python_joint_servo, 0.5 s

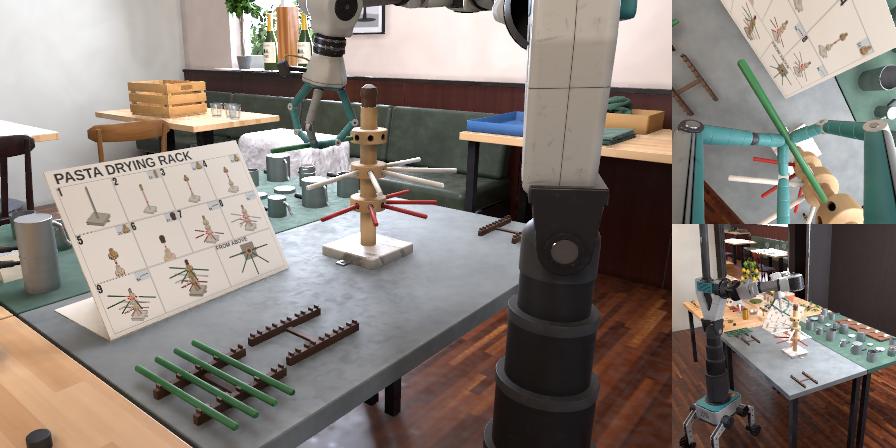R joints 121 69 -119 120 -94 81 -43, 445 -297 249, 19 -9 -98, 4 -99 10, 4, tips 0 -5 166, 13 8 167, -5 2 167. Torso joints 368. Base. Camera 81 817 470, 26 -92 -29, -96 -27 -1
arm.servo_j([2.110, 1.205, -2.072, 2.101, -1.635, 1.411, -0.749])
arm.gripper.move(0.004)
arm.move_thumb(0.000, -0.005, 0.166)
arm.move_index(0.013, 0.008, 0.167)
arm.move_middle(-0.005, 0.002, 0.167)
torso.move(0.368)
base.move(0.000, 0.000, 0.000)

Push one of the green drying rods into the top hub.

arm.servo_j([2.116, 1.235, -2.082, 2.106, -1.649, 1.423, -0.788])
arm.gripper.move(0.000)
arm.move_thumb(0.000, -0.001, 0.163)
arm.move_index(0.005, 0.003, 0.163)
arm.move_middle(0.002, -0.001, 0.163)
